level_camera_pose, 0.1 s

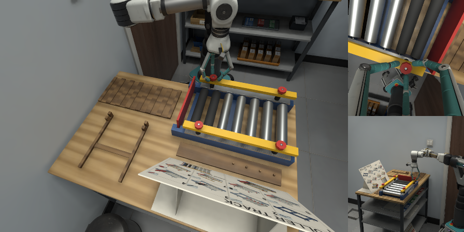R 130 568 588, 0 100 0, -87 0 49, 37, tips 0 -25 199, 21 12 199, -22 13 199. Base. Camera 683, -6 82 57, 100 7 0
R533642397500600500413500549037t500500500i500500500m500500500 B500500500

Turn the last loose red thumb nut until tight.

R533642397500600501412500548038t500501500
